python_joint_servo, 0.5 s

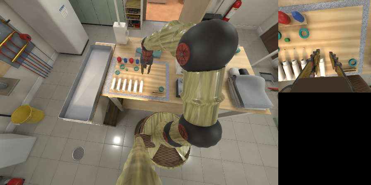R joints -19 6 29 98 0 47 26, 523 168 112, -1 -1 -100, -11 -99 1, 35. Torso joints 216. Base. Camera 34 197 796, 38 2 -92, 6 -100 0
arm.servo_j([-0.330, 0.104, 0.510, 1.703, -0.007, 0.827, 0.446])
arm.gripper.move(0.035)
torso.move(0.216)
base.move(0.000, 0.000, 0.000)

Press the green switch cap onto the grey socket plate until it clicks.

arm.servo_j([-0.394, 0.175, 0.491, 1.622, -0.004, 0.850, 0.116])
